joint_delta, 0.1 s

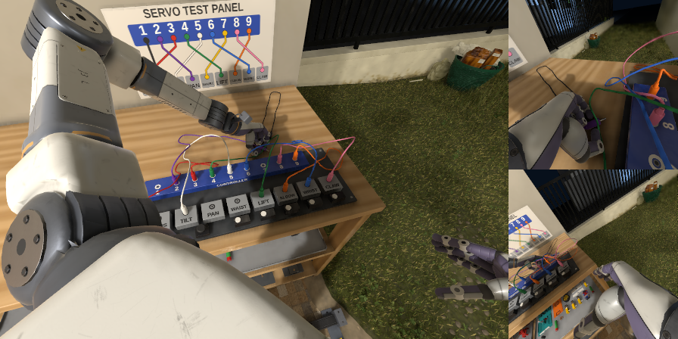R joints 14 67 -25 128 -91 40 -129, 425 -143 107, -21 82 -53, 98 15 -15, 96, tips 15 -12 123, 21 106 124, 4 106 125, -13 107 122, -28 104 102. L joints -55 117 12 101 41 4 97, 533 365 -3, 4 -47 -88, -100 -8 0, 11, tips 18 -28 106, 18 -65 108, 6 -44 75, -10 -40 66, -21 -39 59. Torso joints 617. Base. Head 40 50. Camera 107 49 525, 49 41 -77, 64 -77 0

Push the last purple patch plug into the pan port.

R504497498498499503501500t500500500 L486496513496499498496493t500495500i500505500m500500499r500500500l500500500 B500500500 E499500
